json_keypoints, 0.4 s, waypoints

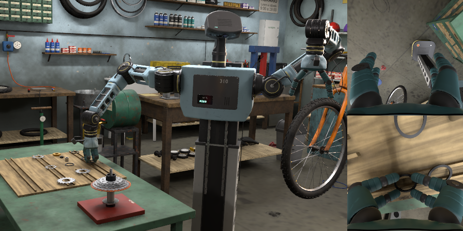R 109 -581 13, 0 0 -100, -83 -56 0, 19, tips 19 -17 109, 19 18 109, -19 18 110, -19 -17 109. L 352 368 444, 0 0 -100, 0 -100 0, 112, tips 19 66 131, 19 -66 131, -19 -66 131, -19 66 131. Base. Camera 1851 228 595, -96 -23 -17, -24 97 4
{"right": {"points": [109.6, -581.0, 132.9, 125.3, -569.7, 12.9, 93.2, -591.6, 13.0], "thumb": [18.6, -17.2, 109.5], "index": [18.6, 17.9, 109.4], "middle": [-18.6, 17.9, 109.6], "ring": [-18.6, -17.2, 109.4]}, "left": {"points": [352.2, 368.0, 564.4, 352.0, 302.1, 444.4, 352.1, 433.8, 444.4], "thumb": [18.6, 66.1, 131.1], "index": [18.6, -66.1, 131.0], "middle": [-18.6, -66.1, 131.0], "ring": [-18.6, 66.1, 131.1]}, "base": [0.0, 0.0, 0.000]}

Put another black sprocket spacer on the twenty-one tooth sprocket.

{"right": {"points": [109.0, -580.3, 153.0, 118.6, -573.3, 33.0, 98.9, -586.7, 33.0], "thumb": [18.6, -13.9, 107.5], "index": [18.6, 12.9, 106.3], "middle": [-18.6, 12.1, 106.7], "ring": [-18.6, -12.2, 106.3]}, "left": {"points": [352.2, 368.3, 564.3, 351.9, 302.3, 444.4, 352.0, 434.0, 444.3]}, "base": [0.1, 0.0, 0.000]}
